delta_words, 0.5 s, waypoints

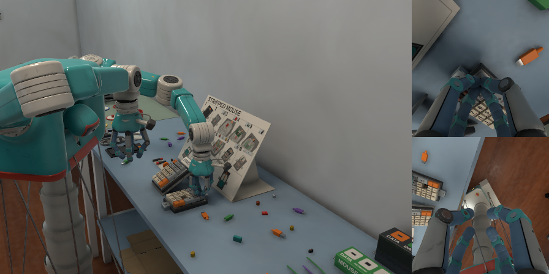R -204 440 980, 1 100 -1, -99 1 -12, 29, tips 0 -21 123, 22 0 123, 0 21 123, -21 0 123. L -10 658 1159, 0 100 -1, 51 -1 -86, 4, tips 0 9 123, 9 0 123, 0 -9 123, -8 0 123. Base. Camera 702, 0 37 93, 100 -1 0

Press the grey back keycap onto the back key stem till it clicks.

R right 0 tipaway 0t500500500i500500500m500501500r500500500 L left 1 down 15 away 1 tipaway 0 open 1t500500500i499500500m500501500r499500502 B499500500
